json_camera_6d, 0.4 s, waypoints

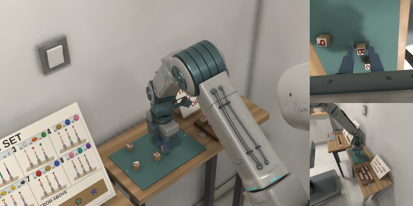R 26 137 1433, 4 77 64, 57 51 -64, 27. Base. Camera 1056, -3 -76 -64
{"arm": {"position": [0.026, 0.137, 1.433], "rotation": [0.819, -0.390, 0.421, 0.573, 0.510, -0.642], "gripper": 0.027}, "base": [0.000, 0.000, 0.000]}

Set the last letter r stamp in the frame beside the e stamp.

{"arm": {"position": [0.026, 0.137, 1.433], "rotation": [0.819, -0.390, 0.421, 0.573, 0.511, -0.641], "gripper": 0.000}, "base": [0.000, 0.000, 0.001]}
